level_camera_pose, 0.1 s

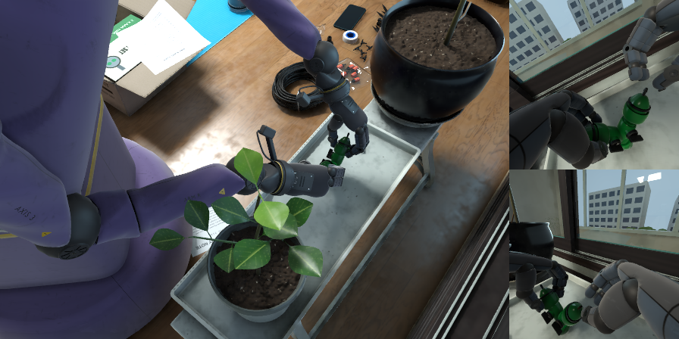R 103 706 458, 33 76 56, 92 -12 -38, 13, tips 17 26 105, 26 54 106, 7 54 106. L 158 746 549, -12 98 -18, -86 -1 52, 24, tips 15 -20 105, 26 -60 106, 7 -60 106. Camera 1056, -4 83 55, 100 5 0
R526676364533576556592488462013t500500500i500500500m500500500 L539686387488598482414499552024t500500500i500500500m500500500

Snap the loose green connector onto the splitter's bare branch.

R526676365534576556591488461013 L539686387488598482415499552009t505469488i500522490m500513496
